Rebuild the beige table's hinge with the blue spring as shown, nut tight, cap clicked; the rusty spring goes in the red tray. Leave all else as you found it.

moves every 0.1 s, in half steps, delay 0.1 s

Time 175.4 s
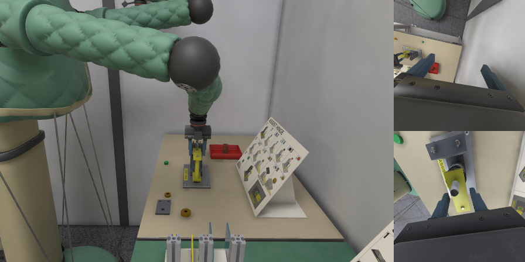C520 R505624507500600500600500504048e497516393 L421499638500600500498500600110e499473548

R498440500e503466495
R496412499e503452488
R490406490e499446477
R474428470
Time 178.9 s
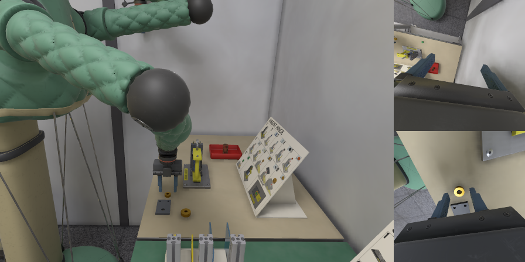C520 R476653474500600500600500503048e482533367 L421499638500600500498500600110e499473547

R498510502
hold
hold
hold
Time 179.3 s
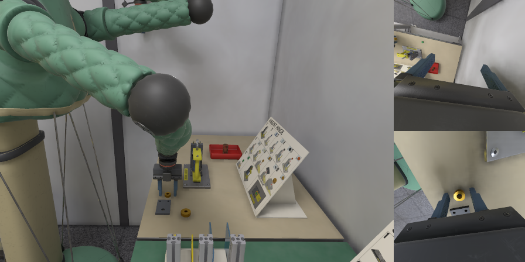C520 R476656474500600500600500503048e482534368 L421499638500600500498500600110e499473547

R498496500500500500460
R498496500500500500460
R498498500500500500460
R498498500500500500460
R498498500500500500475
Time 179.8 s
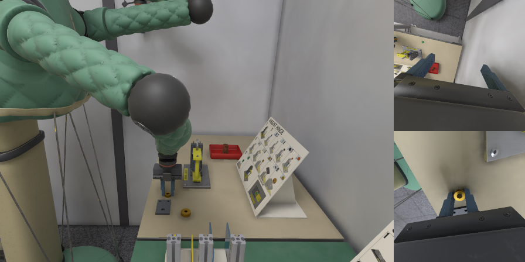C520 R476655474500600500600500503025e482534368 L421499638500600500498500600110e499473547

hold
R498488500
R498472500
R498446500
R498418502e507452487
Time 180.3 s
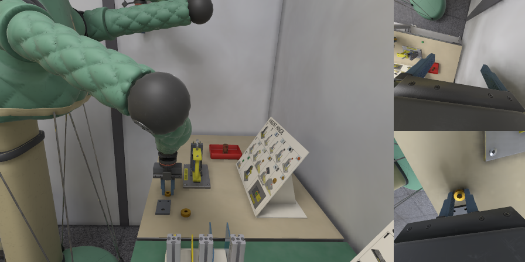C520 R476652474500600500600500503025e482531366 L421499638500600500498500600110e499473547

R498398502e507440485
R498390502e506434483
R498388502e503436484
R499390504e505434489
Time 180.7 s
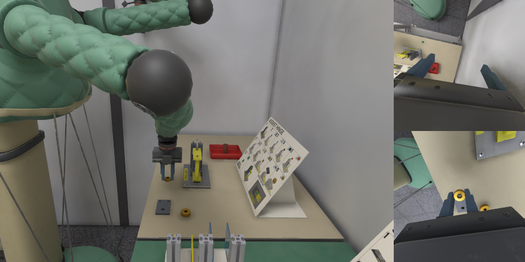C520 R476632474500600500600500503025e483518362 L421499638500600500498500600110e499473548

R505394513e509436498
R518398531e517438516
R532416550
R544438569
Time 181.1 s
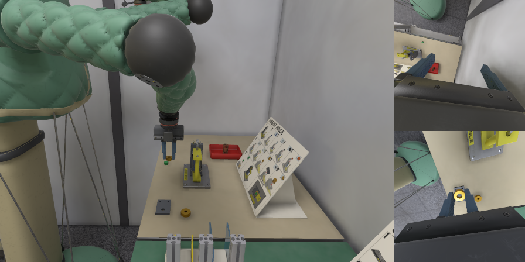C520 R479611478500600500600500503025e486505364 L421499638500600500498500600110e499473547

R552462581
R556480588
R558492591e539504591
R559496593
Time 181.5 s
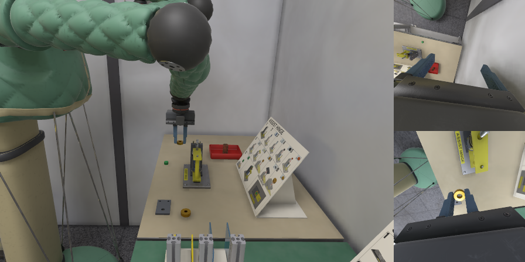C520 R490604495499600500600501503025e493504380 L422499638500600500498500600110e499473547

R556498588
R553500583
R541508564
R526518541
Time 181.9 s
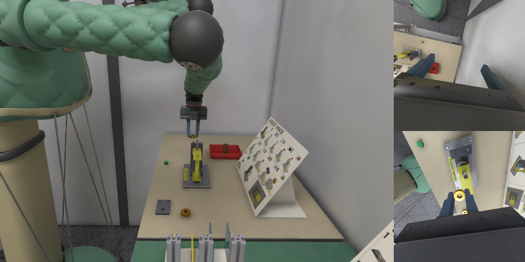C520 R502604513499600500600501503025e499506396 L421499639500600500498500600110e499473548

R511522515
R502512500
hold
hold
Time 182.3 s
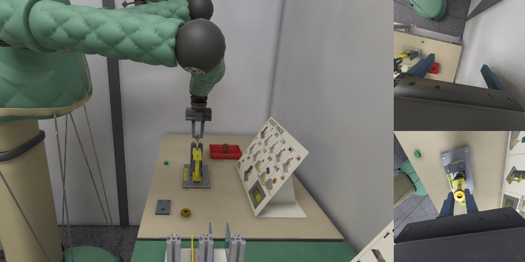C520 R505608517500600500600500503025e499508399 L421499638500600500498500600110e499473547

hold
hold
hold
hold
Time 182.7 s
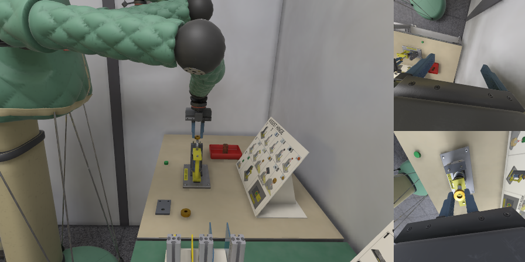C520 R505608517500600500600500503025e499508399 L421499639500600500498500600110e499473548

R497498495
hold
hold
hold
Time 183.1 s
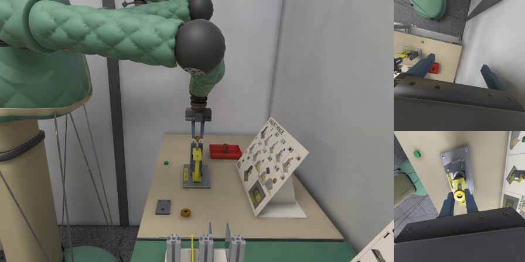C520 R505608516500600500600500503025e499508399 L421499638500600500498500600110e499473548

R498500500
R498504500
R498508500
R498510498
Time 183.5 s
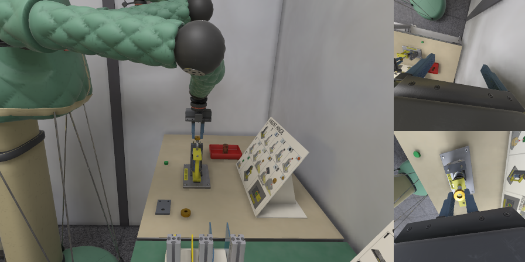C520 R505609517500600500600500503025e499509399 L421499639500600500498500600110e499473548

hold
hold
hold
hold
R498516500
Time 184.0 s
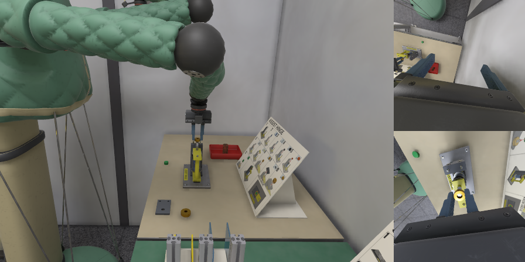C520 R505611517500600500600500503025e499510399 L421499638500600500498500600110e499473548

R498534500e501520513
R497544497e500528516
R498538498
R497534497
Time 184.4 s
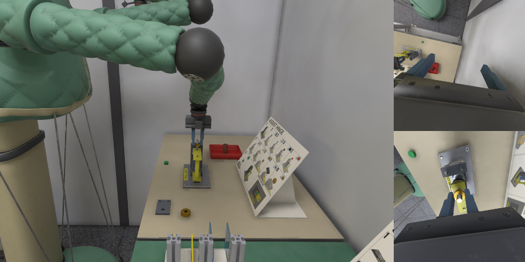C520 R505618517500600500600500503025e499513401 L421499639500600500498500600110e499473548

R497528497
R498514498
hold
hold
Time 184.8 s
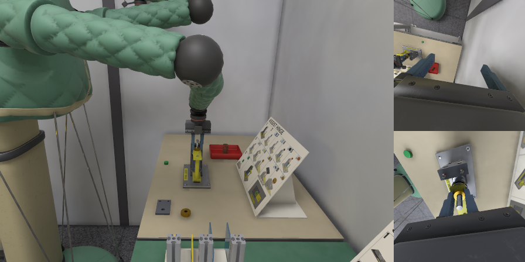C520 R505622517500600500600500503025e499516401 L421499638500600500498500600110e499473548

hold
R498502498500500500540
R498502498500500500540
R497502497500500500540
R496498499500500500535
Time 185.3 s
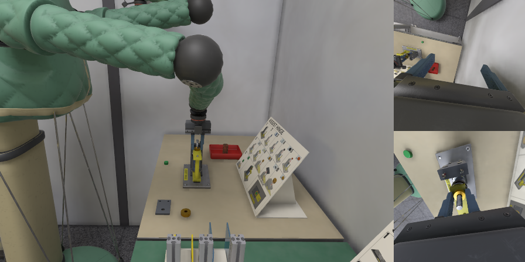C520 R505623516500600500600500503050e499516401 L421499639500600500498500600110e499473547

hold
hold
hold
hold
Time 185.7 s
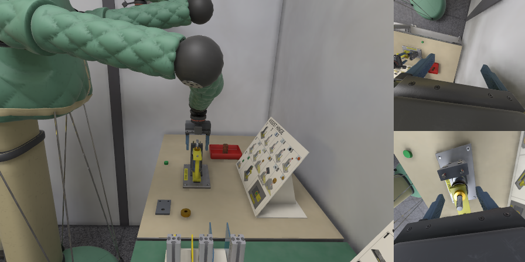C520 R505622517500600500600500503074e499516401 L421499639500600500498500600110e499473548

R498496498
R498482498
R498464498
R498434500
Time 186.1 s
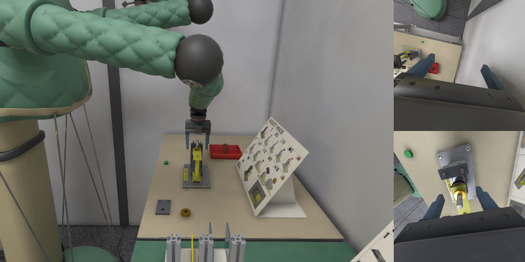C520 R505619516500600500600500503074e499514401 L421499638500600500498500600110e499473548

R495416495
R487420477
R476444450e489468455
R463472424e482476435
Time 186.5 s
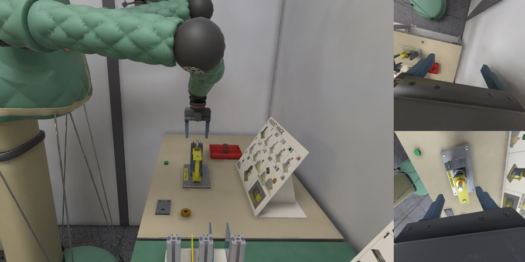C520 R503605512500600500600500503074e498506394 L421499639500600500498500600110e499473548

R455486406
R449498399
R449498395
R451498399
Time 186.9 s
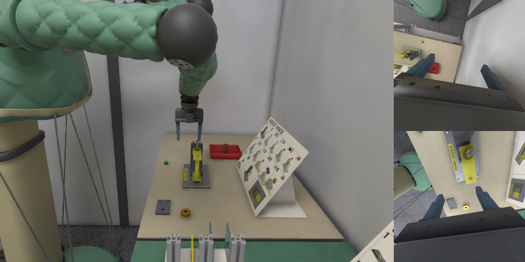C520 R493604492500600500600500503074e491503375 L421499638500600500498500600110e499473548

R449498399e452494410
R449500399e448492411
R449502399e442494409
R450516401e439508415
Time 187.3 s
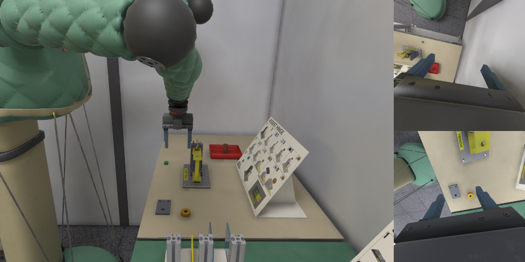C520 R483604472500600500600500503074e480501355 L421499638500600500498500600110e499473548

R453532408e440514419
R460560423
R470580442
R483596467e487556493
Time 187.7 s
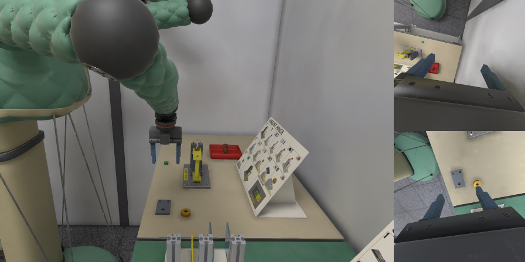C520 R476615456500600500600500503074e469507342 L421499638500600500498500600110e499473547

R491606486e503558513
R496608499e512564527
R498602502e512560527
R498578502
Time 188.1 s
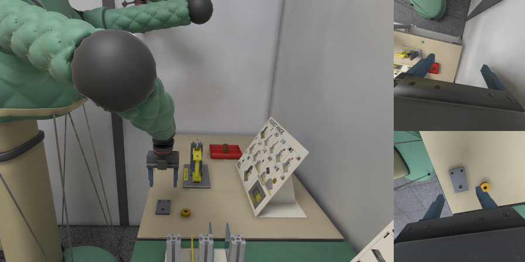C520 R475638454500600500600500503074e470519345 L422499638500600500498500600110e499473547

R496552499
R496526501
hold
hold
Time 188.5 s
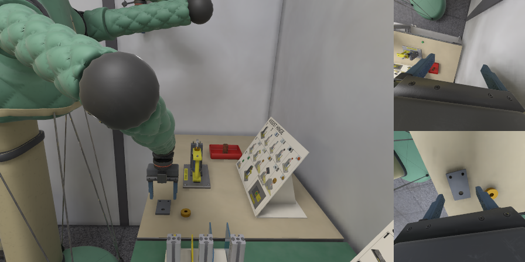C520 R475645453500600500600500503074e470524347 L421499638500600500498500600110e499473547

hold
hold
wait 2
R500496502
hold
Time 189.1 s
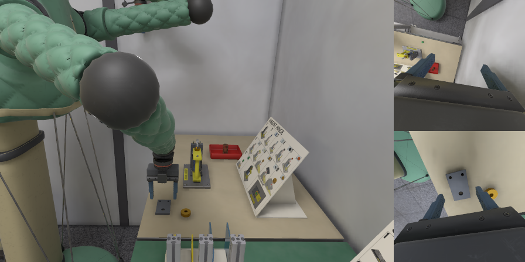C520 R475645454500600500600500503074e470524347 L421499638500600500498500600110e499473547

hold
hold
R497510503
R497524503
R498540502
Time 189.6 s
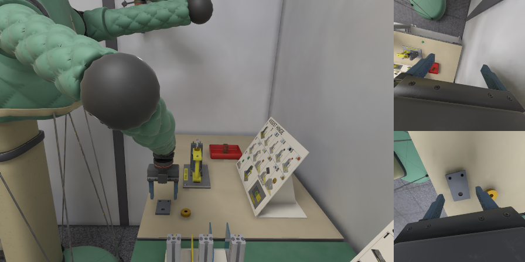C520 R475647454500600500600500503074e470526347 L421499638500600500498500600110e499473547

R498544502e508524518
R498536502
R498522502
hold
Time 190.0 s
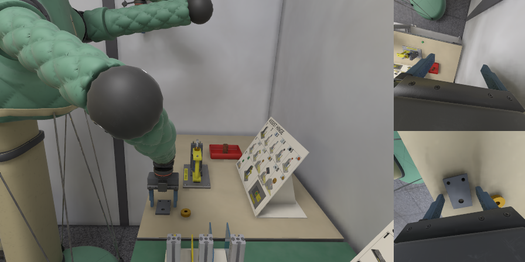C520 R475655454500600500600500503074e471530350 L422499638500600500498500600110e499473547

hold
hold
R498498502
R500498502500500500460
R500498502500500500460
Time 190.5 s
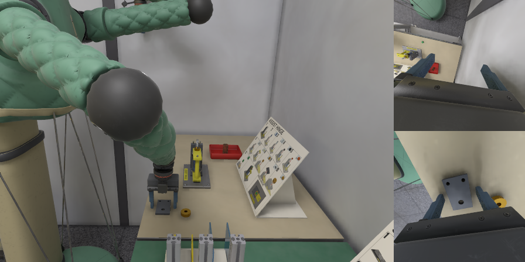C520 R475656454500600500600500503074e471530350 L421499638500600500498500600110e499473547

R498498502500500500460
R498498502500500500460
R498496502500500500460
R498496502500500498490
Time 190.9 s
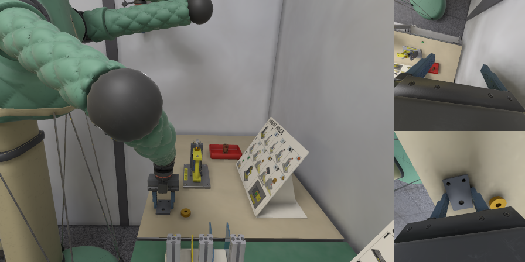C520 R475656454500600500600500503051e471530350 L421499638500600500498500600110e499473547

R498494502500500498490
R498478500500500500490
R498454500
R498420500e505450489
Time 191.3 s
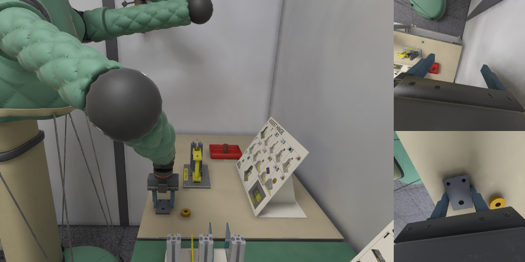C520 R475653454500600501600500503051e470528348 L421499638500600500498500600110e499473547

R498394502
R498380502
R497376503e496432481
R500380510e502432490
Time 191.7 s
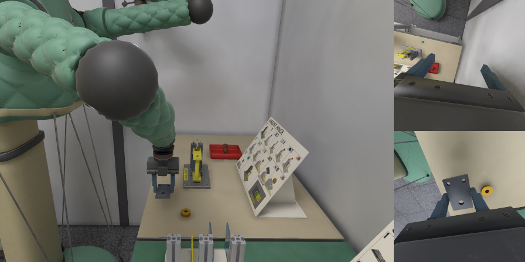C520 R475632454500600501600500503051e469515343 L421499638500600500498500600110e499473547

R508384520e509438504
R517398543e527448526
R528412568e547458555
R537440592e564474580
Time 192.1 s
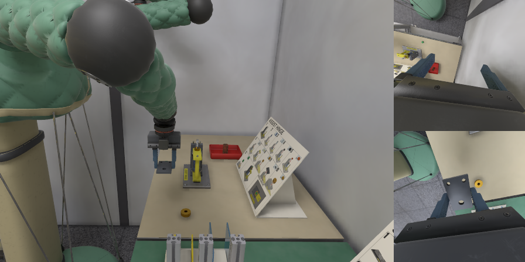C520 R477610459500600501600500503051e473503347 L421499638500600500498500600110e499473547

R544464606e570494599
R545486612e569508605
R546494608e562510608
R546496608
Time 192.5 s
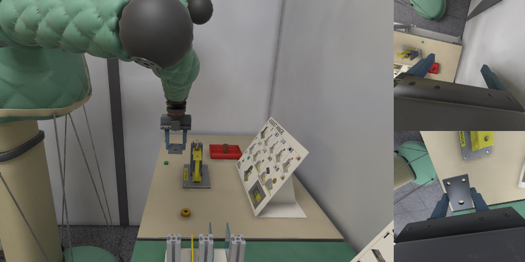C520 R487604481500600500600500503051e487502367 L422499638500600500498500600110e499473547

R544496608
R544496608
R546496608e540512607
R544498606
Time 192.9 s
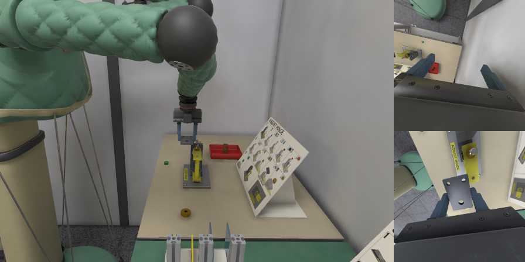C520 R496604503500600500600500503051e496504388 L421499638500600500498500600110e499473548

R542500597
R528514570
R516522538
R506518510
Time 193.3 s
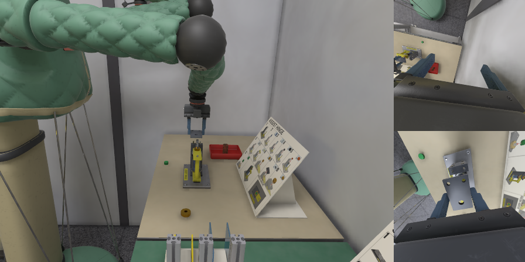C520 R504606521500600500600500503051e500508403 L422499639500600500498500600110e499473547

hold
hold
hold
hold
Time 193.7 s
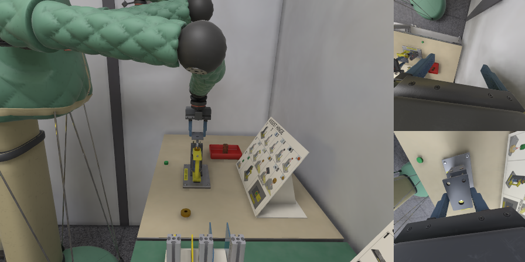C520 R505608521500600500600500503051e500508403 L421499638500600500498500600110e499473548

hold
hold
R497498495
hold
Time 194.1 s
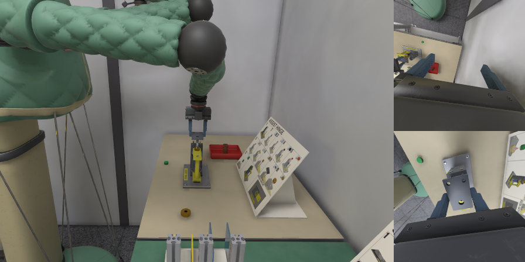C520 R505608522500600500600500503051e500508403 L421499639500600500498500600110e499473548

hold
hold
hold
R498500500
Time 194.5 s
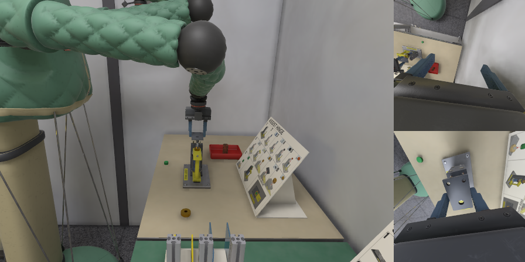C520 R505608521500600500600500503051e500508403 L421499638500600500498500600110e499473548

R500504500500498500500
R498508500
R498508500
R498504498
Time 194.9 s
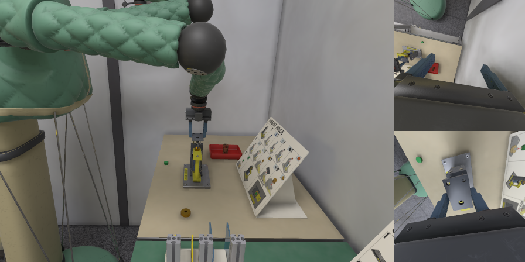C520 R505610522500600500600500504051e500510404 L421499639500600500498500600110e499473548

hold
hold
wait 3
R497496497
hold
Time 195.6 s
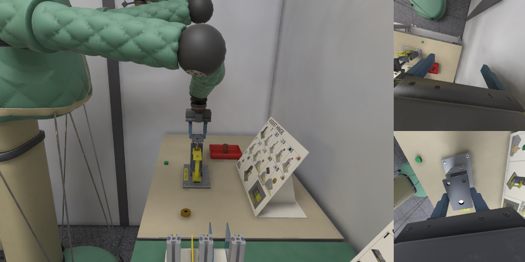C520 R505610521500600500600500504051e500510404 L421499639500600500498500600110e499473548

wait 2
R498510498
R498524498
R496532499
R496530499
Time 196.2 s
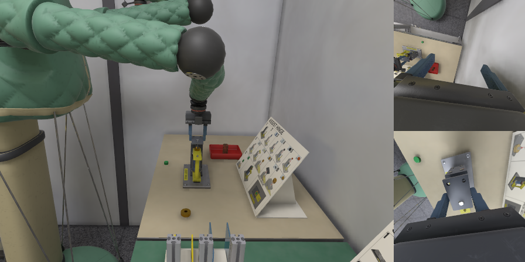C520 R505615521500600500600500504051e500513404 L421499639500600500498500600110e499473548

R497528497
R498522498
R498512498
hold
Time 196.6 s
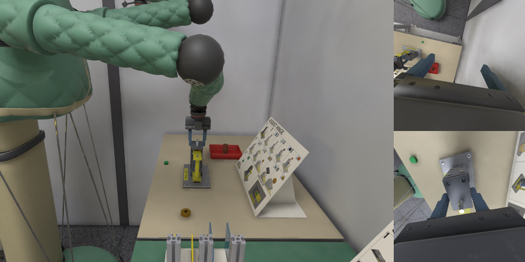C520 R505620521500600500600500504051e500516405 L421499638500600500498500600110e499473548

hold
R497500497500500500513
hold
hold
R498498500
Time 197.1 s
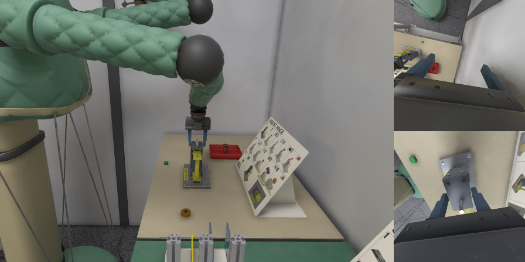C520 R505620521500600500600500504064e500516405 L421499639500600500498500600110e499473547

R498490500
R498478500e503488505
R497458497
R498434498
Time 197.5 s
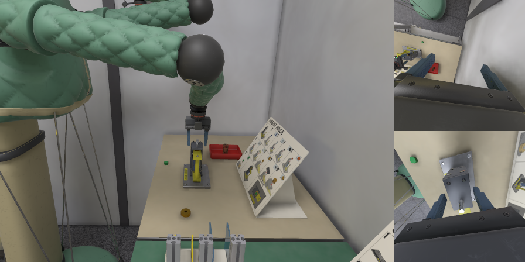C520 R505618521500600500600500504064e500513405 L421499638500600500498500600110e499473548

R496426483500494500500
R493438457500480500500
R490460424500470500500
R487480399500464500500
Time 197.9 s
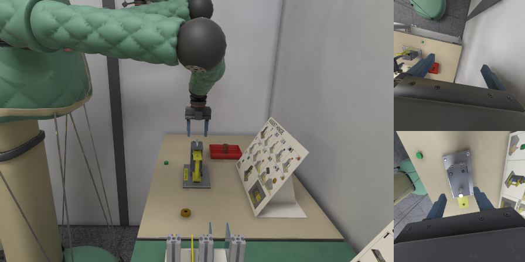C520 R504605516500600500599500513064e499505395 L421499639500600500498500600110e499473547

R485494382500460500500e468480403
R484498378500460500500e462480402
R486498378498460500500e457478396
R484498380498460500500e452486401
